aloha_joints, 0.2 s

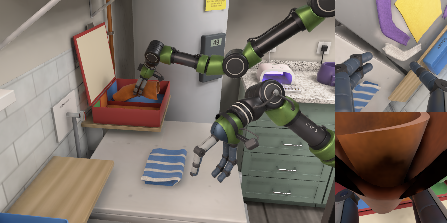R joints 8 42 58 -32 -75 -87, 792 -358 120, 41 10 -91, -1 99 10, 14, tips 0 -29 145, 12 0 147, -12 4 147. L joints -1 -13 139 -41 -69 -145, 463 323 194, 36 31 -88, 68 56 47, 69, tips 0 43 145, 12 -42 147, -12 -43 147. Torso joints 670. Base. Camera 488 916 628, 11 -90 -42, -99 -13 1
[-0.021, -0.228, 2.425, -0.711, -1.212, -2.538, 0.55, 0.000, 0.043, 0.145, 0.012, -0.042, 0.147, -0.012, -0.043, 0.147, 0.143, 0.737, 1.008, -0.557, -1.306, -1.527, 0.11, 0.000, -0.029, 0.145, 0.012, 0.000, 0.147, -0.012, 0.004, 0.147, 0.670, 0.000, 0.000, 0.000]

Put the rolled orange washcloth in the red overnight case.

[-0.020, -0.229, 2.425, -0.711, -1.212, -2.538, 0.55, 0.000, 0.043, 0.145, 0.012, -0.043, 0.147, -0.012, -0.043, 0.147, 0.120, 0.730, 1.017, -0.566, -1.320, -1.507, 0.00, 0.000, -0.023, 0.144, 0.012, -0.006, 0.144, -0.012, -0.003, 0.144, 0.670, 0.000, 0.000, 0.000]
